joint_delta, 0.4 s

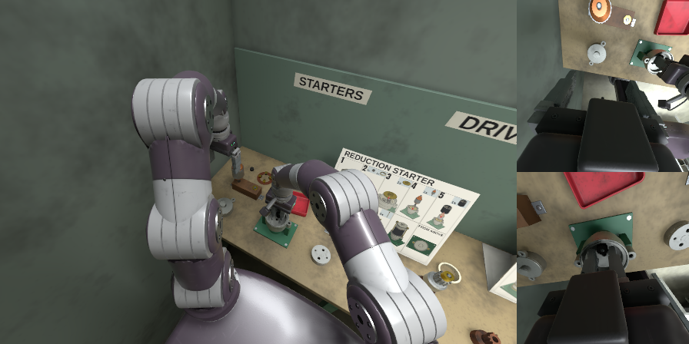R joints -47 50 9 78 0 42 48, 395 166 97, 0 0 -100, -1 -100 0, 23. L joints 30 11 13 101 0 55 -30, 379 376 280, 0 0 -100, 0 -100 0, 94. Torso joints 771. Base. Camera 11 41 794, 57 32 -76, 48 -88 0

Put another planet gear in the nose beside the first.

R546407509576501505417500 L499500500500500500501500 B500500500
